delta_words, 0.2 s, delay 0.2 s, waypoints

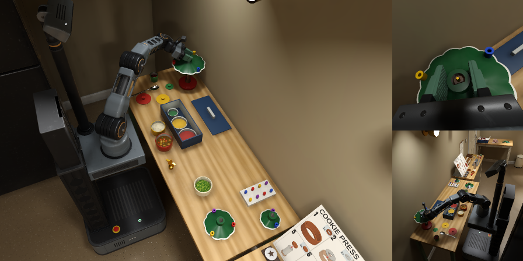R 31 1172 1448, 88 47 -4, -4 -1 -100, 37. Base. Camera 1397, 5 79 61, 100 -6 0

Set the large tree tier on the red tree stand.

R down 14 tipaway 0 close 10 B500500500
